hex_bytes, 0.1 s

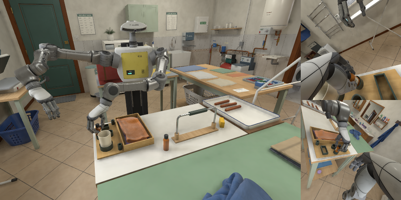R -539 376 711, 0 100 0, 83 0 -56, 72, tips 11 7 134, 25 95 136, 7 95 136, -11 95 131. L -306 474 699, 0 100 1, 75 -1 66, 21, tips 15 -30 134, 25 -66 136, 6 -70 135, -11 -61 131. Base. Camera 1344, -1 41 91, 100 3 0

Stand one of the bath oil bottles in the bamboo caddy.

8008008008008008004EA8008008008008008008008008008008008007F77FC80B800800800F05800800800800800800800800800800800800800800800
